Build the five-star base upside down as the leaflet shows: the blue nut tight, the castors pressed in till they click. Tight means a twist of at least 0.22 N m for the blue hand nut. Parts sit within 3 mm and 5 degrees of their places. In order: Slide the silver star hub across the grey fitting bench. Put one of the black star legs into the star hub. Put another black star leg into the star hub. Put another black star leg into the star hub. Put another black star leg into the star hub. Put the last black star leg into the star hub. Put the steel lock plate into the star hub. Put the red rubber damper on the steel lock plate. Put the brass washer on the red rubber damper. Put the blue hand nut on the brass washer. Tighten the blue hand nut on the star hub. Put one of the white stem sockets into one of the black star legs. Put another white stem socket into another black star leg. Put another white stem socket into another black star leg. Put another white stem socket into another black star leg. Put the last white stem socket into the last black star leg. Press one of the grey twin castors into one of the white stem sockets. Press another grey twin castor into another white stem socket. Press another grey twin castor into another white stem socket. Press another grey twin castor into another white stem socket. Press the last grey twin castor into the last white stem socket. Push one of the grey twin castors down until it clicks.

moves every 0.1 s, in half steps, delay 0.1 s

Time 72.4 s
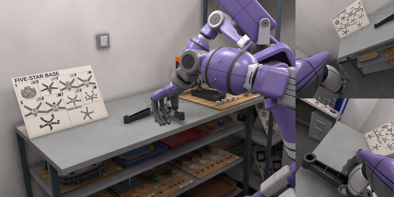C517 R523638639502600491411498455024t514528624i523567625m506568625r490543556e586532652 L512594486500600500587500450000t514459623i521450625m504450625r487449622e587555423

R500512500502500501500
R500512500504500502500
R500510500
R500510500503500503500
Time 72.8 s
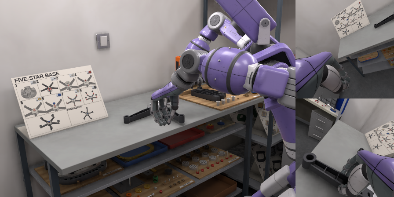C517 R523641639502600493411499455024t515528624i523567625m506568625r490543556e586534653 L512594486500600500587500450000t514459623i521450625m504450625r487449622e587555423

R500508500
hold
R500500500
R500500500
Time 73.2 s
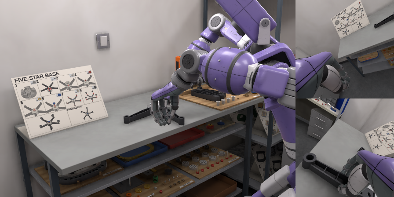C517 R523642639500600495411498455024t515528624i523567625m506568625r490543556e588536655 L512594486500600500587500450000t514459623i521450625m504450625r487449622e587555423

hold
hold
R498500499500502500500
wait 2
Rt502527490m500486495
Rt501513496i500493498m500493498
Rt500499500i500501500m499500500
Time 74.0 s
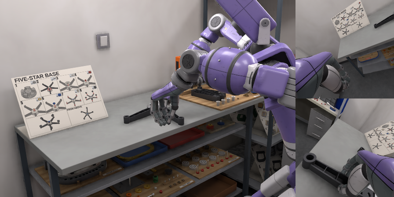C517 R523642639500600495410498456024t515528624i523567625m506568625r490543556e588536655 L512594486500600500587500450000t514459623i521450625m504450625r487449622e587555423

Rm500501500
Rt500499500i499502500m500502500
Rt500499500i500502500m500502500
Rt500497500i500503500m500503500
Rt500497500
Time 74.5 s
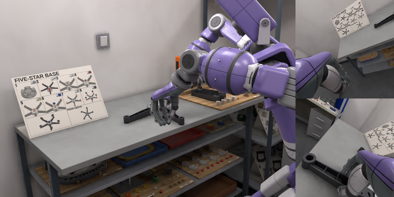C517 R523642639500600495410498456030t515525624i523569625m506570625r490543556e588536655 L512594486500600500587500450000t514459623i521450625m504450625r487449622e587555423

Rt500496500i500501500m500501500r500499502
R500492500t500498500r500499505
R500478500r500497506
R502460501i500501500r500498506
